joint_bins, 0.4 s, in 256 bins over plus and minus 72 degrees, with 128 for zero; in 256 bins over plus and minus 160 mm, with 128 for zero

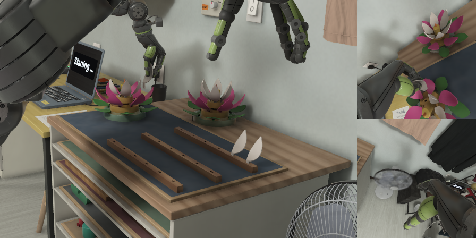R joints 79 79 -42 114 -98 94 -149, 422 -378 386, 0 -1 -100, 100 0 0, 96, tips 15 -12 123, 21 106 124, 4 106 125, -13 107 122, -28 104 102. L joints 47 93 -57 91 81 -63 34, 383 579 154, -24 -15 -96, -82 -51 28, 0, tips 15 -40 124, 23 -52 125, 7 -52 125, -10 -43 56, -22 -42 51. Torso joints 454. Base. Camera 199 -1031 493, 17 94 -29, 99 -17 4

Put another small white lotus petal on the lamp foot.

128 128 128 128 128 128 128 255 128 128 128 128 128 128 128 128 128 128 128 128 128 128 128 131 140 113 133 135 141 125 0 128 128 128 128 128 128 128 128 128 128 128 128 128 128 128 129 128 128 128
